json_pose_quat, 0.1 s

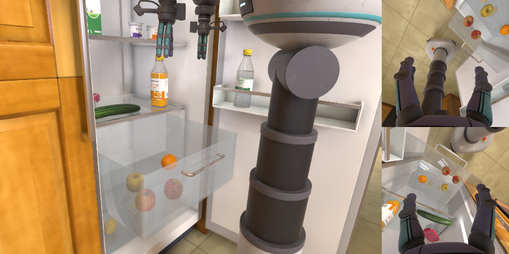R 205 -289 989, 0 0 -100, 0 100 0, 83, tips 0 -50 96, 8 49 97, -8 49 97. L 273 -41 997, 0 0 -100, 0 -100 0, 83, tips 0 50 96, 8 -49 97, -8 -49 97. Camera 173 512 1003, 7 -95 -30, -100 -9 4
{"right": {"position": [0.205, -0.289, 0.989], "rotation": [0.000, 0.000, -1.000, 0.000], "gripper": 0.083, "thumb": [0.000, -0.050, 0.096], "index": [0.008, 0.049, 0.097], "middle": [-0.008, 0.049, 0.097]}, "left": {"position": [0.273, -0.041, 0.997], "rotation": [0.000, -1.000, -0.001, 0.000], "gripper": 0.083, "thumb": [0.000, 0.050, 0.096], "index": [0.008, -0.049, 0.097], "middle": [-0.008, -0.049, 0.097]}}

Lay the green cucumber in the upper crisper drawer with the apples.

{"right": {"position": [0.205, -0.289, 0.969]}, "left": {"position": [0.273, -0.041, 0.977], "rotation": [0.000, -1.000, 0.000, 0.000]}}
